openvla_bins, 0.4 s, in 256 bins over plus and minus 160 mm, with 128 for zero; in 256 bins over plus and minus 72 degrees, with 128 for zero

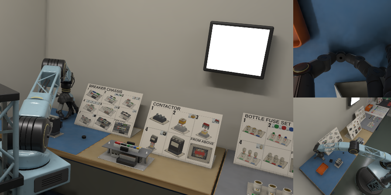R -570 134 2011, -10 97 23, 50 -15 85, 18, tips 0 -25 175, 30 103 173, 0 16 177, -30 103 173. Base. Camera 680, 11 -97 -23

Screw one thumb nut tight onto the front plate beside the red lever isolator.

130 71 88 128 126 127 5 128 128 128 128 128 128 128 128 128 128 127 128 128 128 128
